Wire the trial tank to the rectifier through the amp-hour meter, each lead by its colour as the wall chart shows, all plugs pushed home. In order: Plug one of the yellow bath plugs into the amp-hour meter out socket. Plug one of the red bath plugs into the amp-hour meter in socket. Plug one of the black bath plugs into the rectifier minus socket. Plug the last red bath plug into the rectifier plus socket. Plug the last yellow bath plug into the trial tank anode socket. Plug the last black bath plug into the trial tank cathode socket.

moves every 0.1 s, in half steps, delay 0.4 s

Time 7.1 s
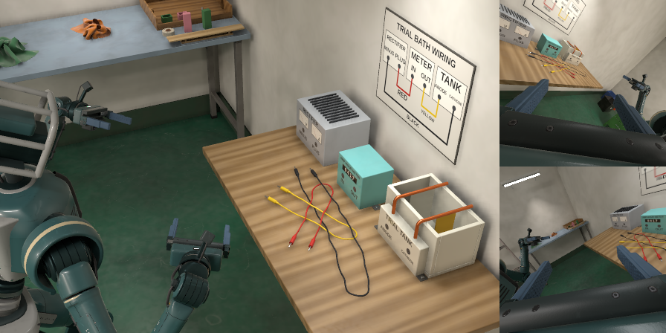C536 R472743530504507600599516495110e429801463 L402750656592507460466462414110e316809656

hold
R500496500 L500496500
R500488500e500488500 L500488500e500488500
R500474500e498474500 L500474500e500474498
R500464500e498462500 L500462500e500462498
R500454500e502456500 L500454500e500456502
R500446500e508450498 L500446500e501450510
R500454500e504456498 L500454500e500456504
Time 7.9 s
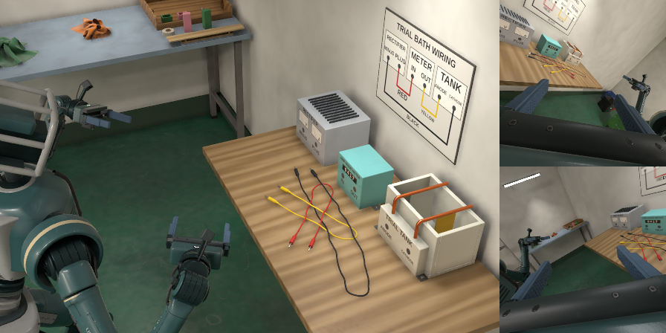C536 R472740530504507600599516495110e429798463 L402747656592507460466462414110e316806657

R500460500e498460500 L500462500e500462498
R500458500e500458500 L500458500e500458500
R500456500e502458500 L500456500e500458502
R500460500e500462500 L500462500e500462498
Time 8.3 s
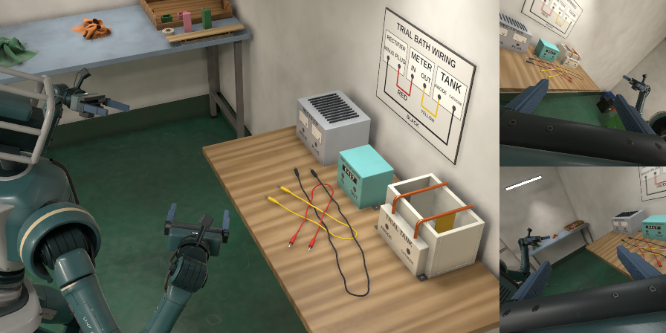C536 R472729530504507600599516495110e430788462 L402736656592507460466462414110e316796658

R500462500e498462500 L500464500e500462498
R500462500e498462500 L500462500e500462498
R500460500e500460500 L500458500e500458500
R500460500e500460500 L500458500e500458500
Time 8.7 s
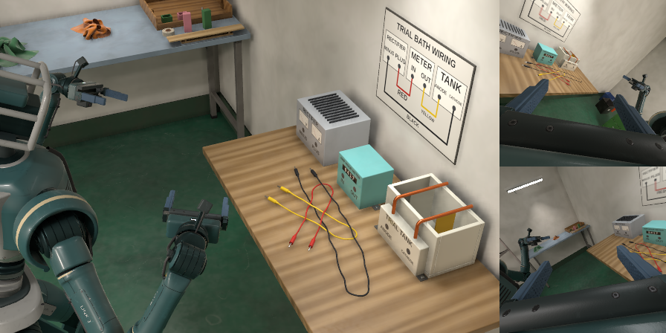C536 R472720530504507600599516495110e430779462 L402727656592507460466462414110e317787658

R500460500e498460500 L500460500e500460498
R500460500e500460500 L500460500e500460498
R500464500e498462502 L500464500e500462498
R500470500e494468504 L500470500e498466492
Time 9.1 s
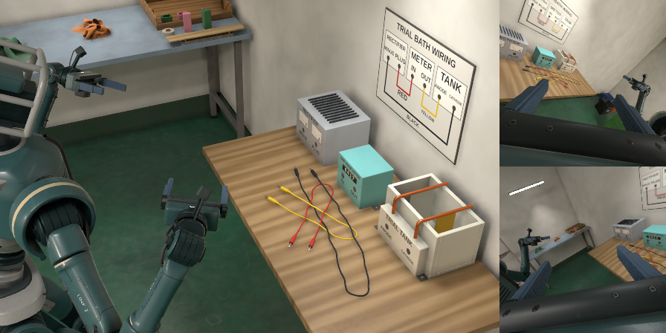C536 R472711530504507600599516495110e430770462 L402718656592507460466462414110e316778658

R500484500e494480502 L500484500e497480490
hold
hold
L500498500
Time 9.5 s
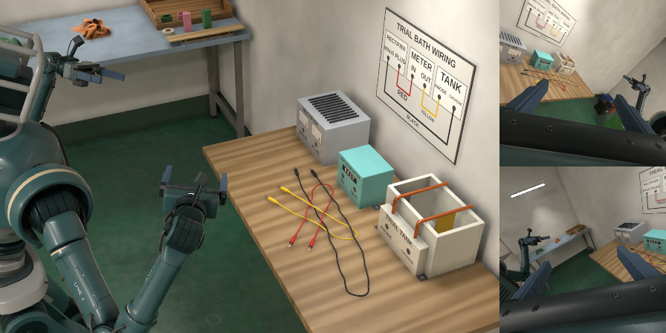C536 R472703530504507600599516495110e430762463 L402711656592507460466462414110e316770657

hold
hold
B501499499
B505496496
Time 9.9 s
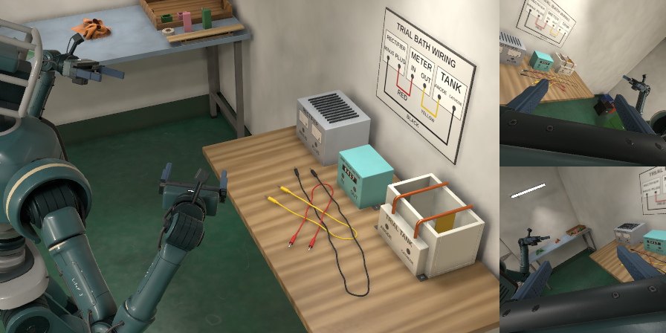C536 R472703530504507600599516495110e429761463 L402710656592507460466462414110e316769656

B512492492
B518488487
B524483482
B530479478
B535475474
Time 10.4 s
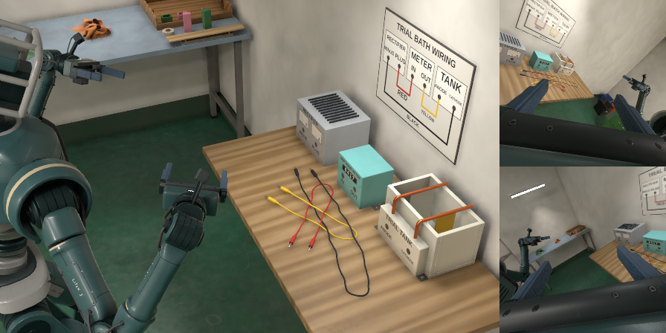C536 R474702529505507600599516494110e431761462 L404710655591507460465462415110e320769657

B540471470
B544468467
B547466465
B550464463
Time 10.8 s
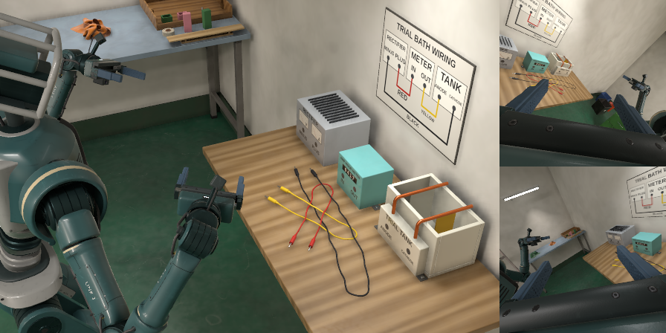C536 R486702521511507599598516488110e440761457 L424710652589507454460462417110e343769658

B552462461
B553461461
B553461460
B553461460
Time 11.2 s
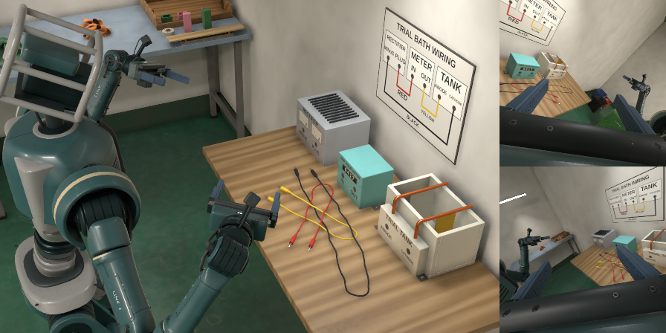C536 R507702507521507597596516478110e455761447 L459710643583507445452462421110e380769658

B552462461
B551463462
B548464463
B545467466
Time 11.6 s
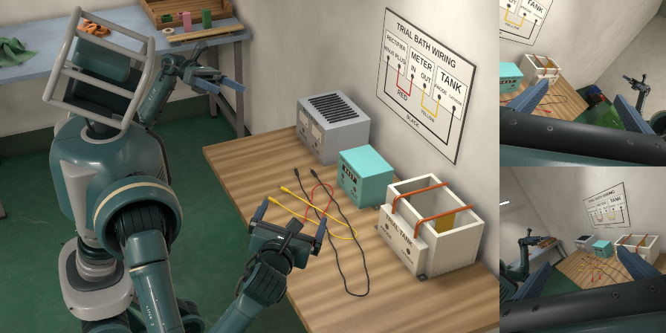C536 R530703487533507594593516466110e470761434 L499710628576507436442462428110e422769652

B542470469
B538473472
B532477476
B526481480
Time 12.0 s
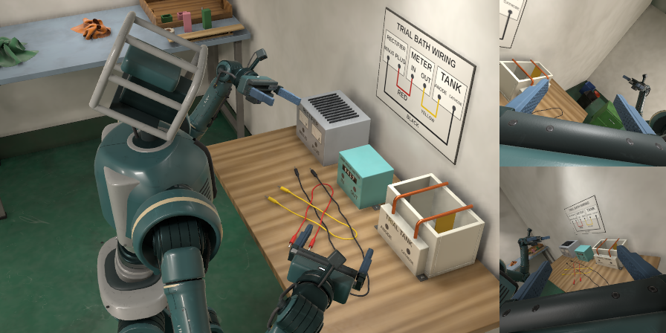C536 R548703465544507590588516456110e483761420 L534710609568507427435461435110e459769642

B521485484
B515490489
B509494493
hold
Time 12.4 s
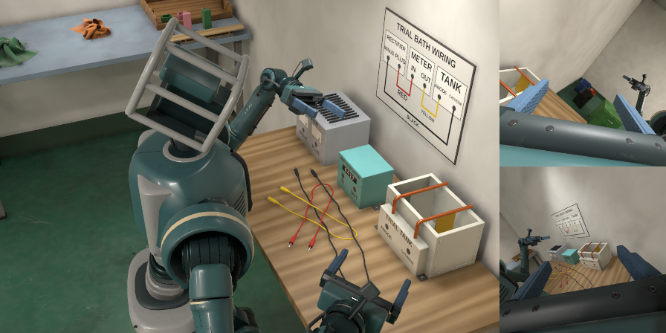C536 R560703449551507586584516449110e491761410 L557710593562507422429462440110e484769634

hold
hold
hold
hold
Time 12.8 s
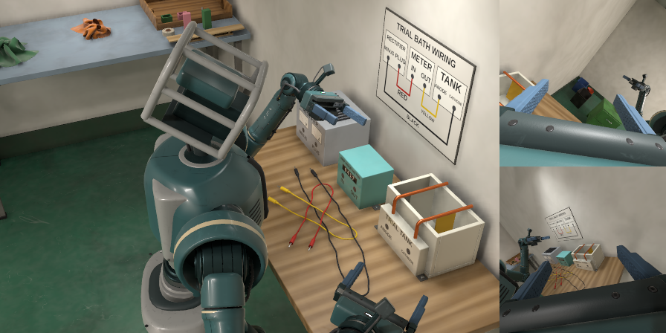C536 R564703443553507584583516446110e493761406 L566710587560507420428462443110e491769630

hold
hold
L498506504502494506460
L495514510505488512460
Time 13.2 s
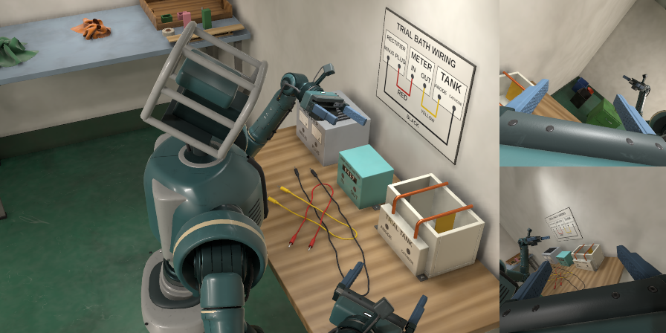C536 R563703443553507584583516446110e493761407 L565710587560507420428462443110e491769631

L491520515507482516460
L489526519509478521460
L489528521512474525460
L489528521512474525460
L487528521509474523460
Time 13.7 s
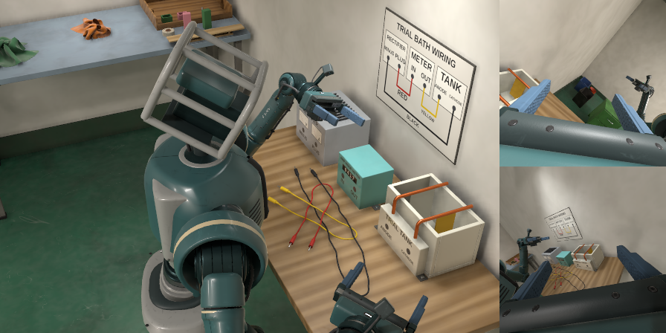C536 R563702443553507584583516446110e493761406 L564712589564512424434459437095e487768633

L489530523511474523466
L494528526512474525500
L498526530512474525500
L502524532510474525500
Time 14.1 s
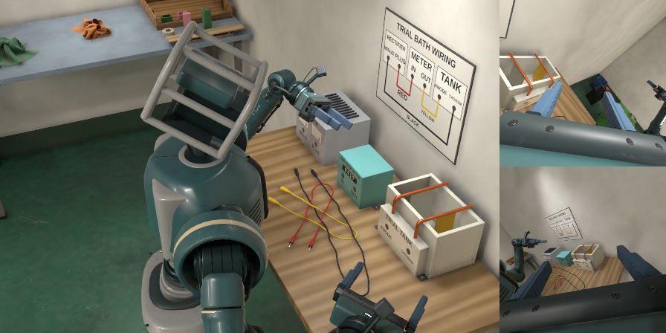C536 R563702443553507584583516446110e493761407 L562718593573530439455455423059e480763638

L502524534510474525500
L502522532511474523500
L500524528511474523500
L500526528509472521500
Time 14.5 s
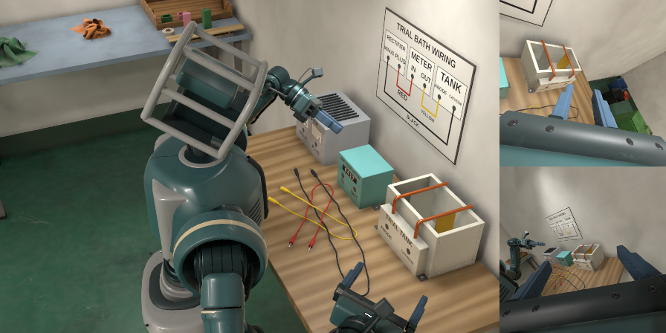C536 R563702443553507584583516446110e493761407 L561724599576549458480456413029e477755645

L500526528505472520500
L502530530501468516500
L504532534499466512500
L502536534497466510500
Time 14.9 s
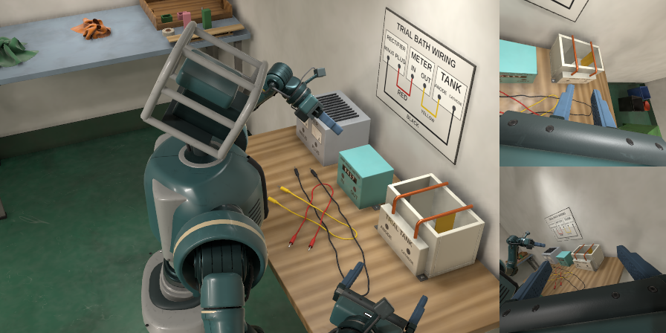C536 R563702443553507584583516446110e493761407 L561729606573565478506462408029e477744651

L500538530495464510500
L498540526495464510500
L498540526497464510500
L494542524497464510500
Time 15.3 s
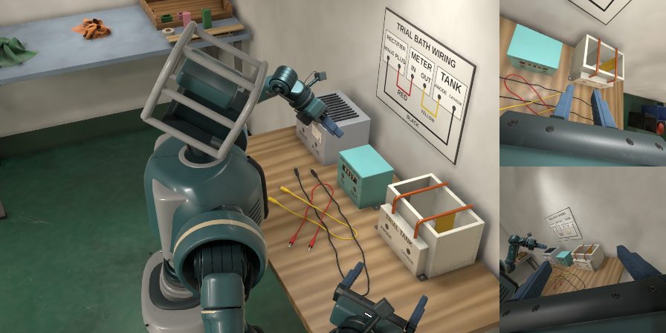C536 R563702443553507584583516446110e493761406 L562736613568573495533464413029e476740652

L489542521497464510500
L485542517497466510500
L483542517497466510500
L479544515497464508500
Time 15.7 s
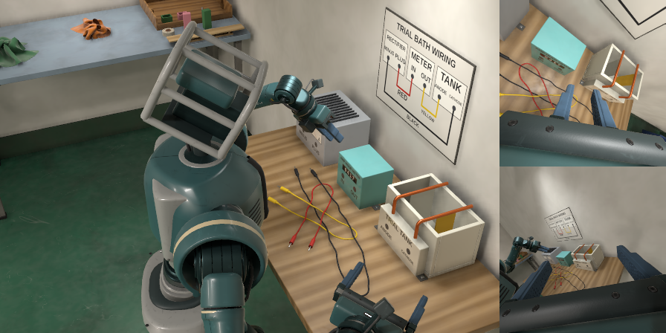C536 R563702443553507584583516446110e493761406 L562745619562578510558464427029e476739653

L477542513497464508500e500490504
L471542512497464510500e499466512
L467538512497464510500e497456514
L463538510495464510500e499468508
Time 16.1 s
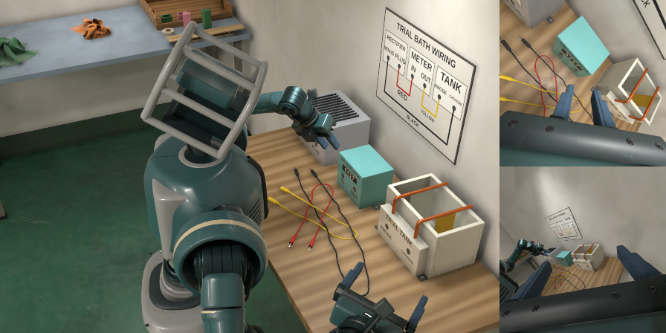C536 R563702443553507584583516446110e493761406 L559755623551583523578467446029e476739653

L462536508495464510500e499474508
L460536508495464510500e500480504
L461534510497466510500e498482504
L471536516497466510500e502502500
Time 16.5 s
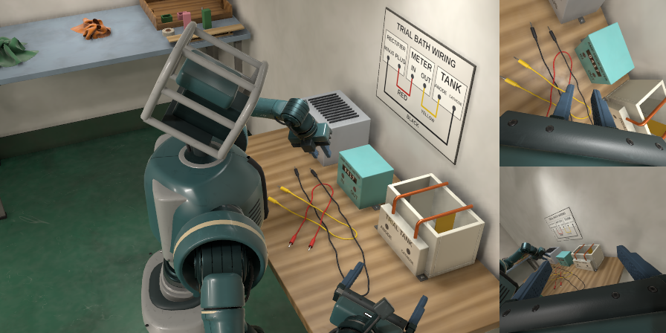C536 R563702443553507584583516446110e493761406 L552764626537587533591472470029e476731655

L481536519495464510500e506524496
L487538521495464510500e512520495
L487538523497464510500e510512497
L488536525497464510500e506518496
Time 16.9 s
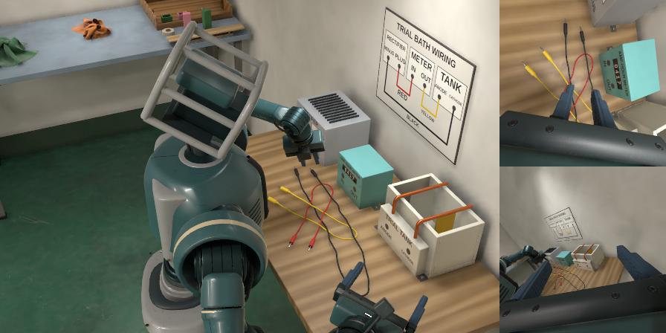C536 R563702443553507584583516446110e493761407 L544772628521590538598479497029e476729656

L487536523495466510500e505528492
L485538523495464510500
L485538523497464508500
L487536523497466508500
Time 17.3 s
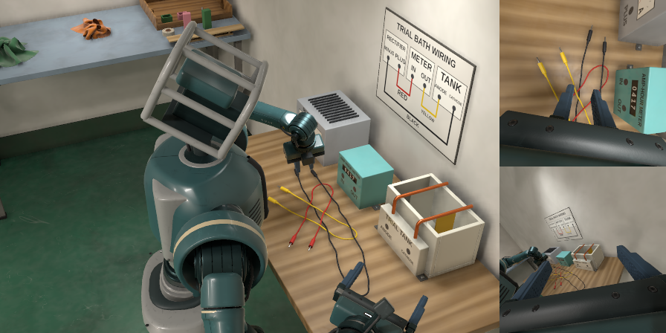C536 R563702443553507584583516446110e493761407 L541780633503592538596486525029e478733655

L487534521497468510500e506512496
L491528517497474508500e508500499
L495520512498480504500e504498502
L496510506500488502500
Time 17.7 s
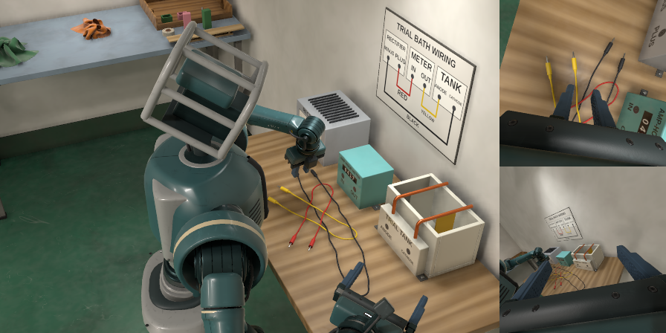C536 R563702443553507584583516446110e493761406 L538788638487593533586494550029e478738653

L498502502
hold
hold
L488514507500498500492
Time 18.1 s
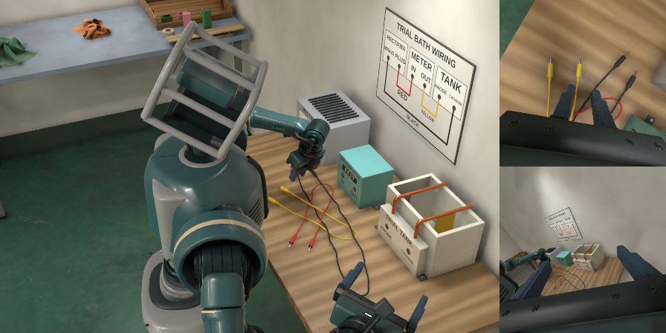C536 R563703443553507584583516446110e493761406 L536794642476593528576500565029e479739653

L477530515500494500500
L469546520500492500500
L469554518500492500500
L479552513500494500500
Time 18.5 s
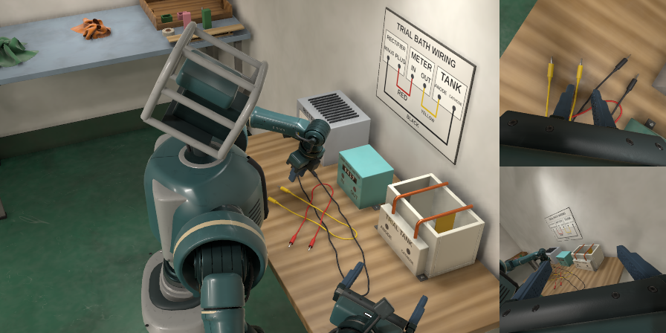C536 R563702443553507584583516446110e493761406 L535795642476593528575500566025e478738653

L489540509
L494530504
L498520500
L500514500
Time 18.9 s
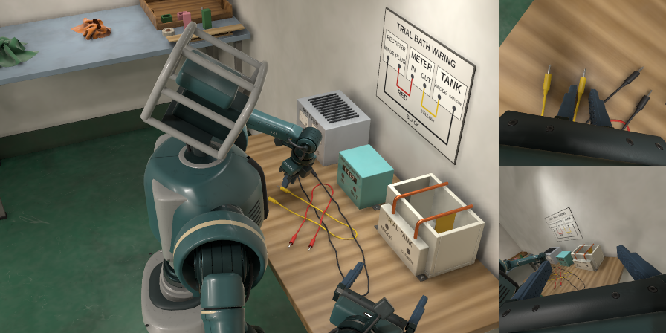C536 R563702443553507584583516446110e493761406 L529806646474593526571500571021e474736654

L500510500
hold
hold
hold
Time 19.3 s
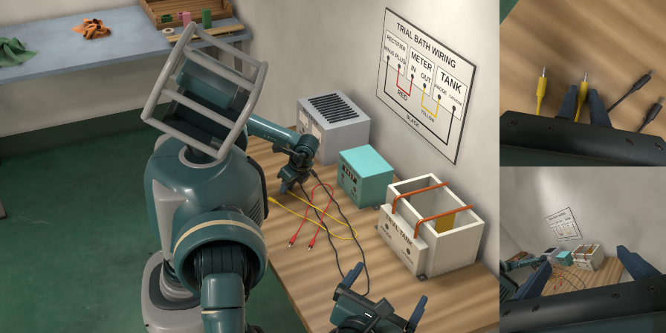C536 R563702443553507584583516446110e493761406 L529811647474593526571500571021e474738653

L500502500500500500478
L500500500
hold
hold
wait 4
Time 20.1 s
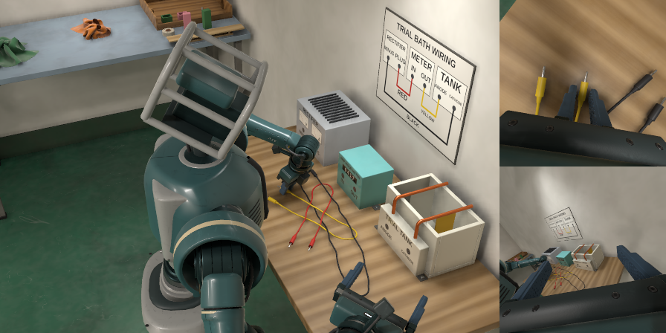C536 R563703443553507584583516446110e493761406 L529811647474593527571500571021e474739653

hold
hold
L506486498500506500500
L514470493500514500500
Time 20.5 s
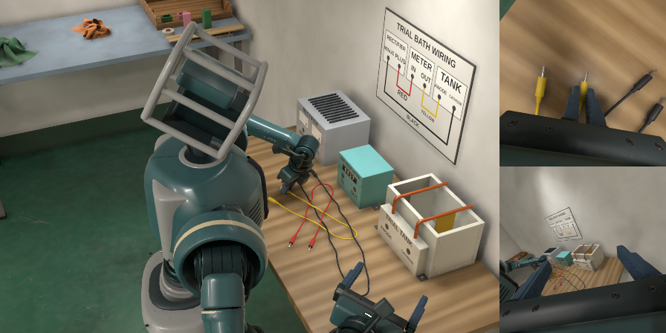C536 R563702443553507584583516446110e493761406 L529811647474593527571500571011e474739653

L521458489500520500500
L525456486500528500500
L525464488500534500500
L523472489500536500500
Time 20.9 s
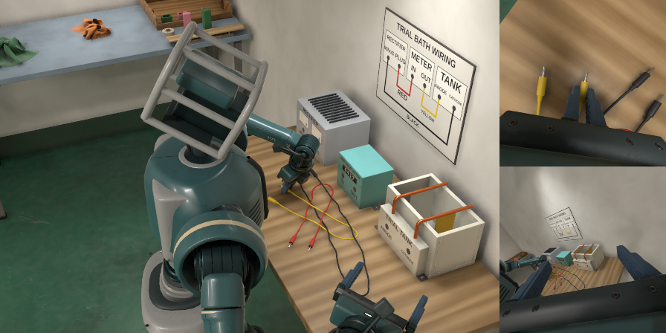C536 R563702443553507584583516446110e493761406 L530808646475593528574499567011e474737654

L521478489500536500500
L521480489500538500500
L521482489500538500500
L521482489500538500500
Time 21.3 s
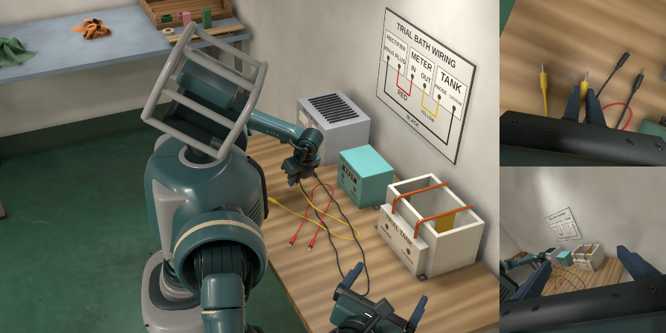C536 R563702443553507584583516446110e493761406 L535799643483593533588500547011e476736654

L521482489500538500500
L521482489498538498500
L521488487498538498500
L521492489500538500500
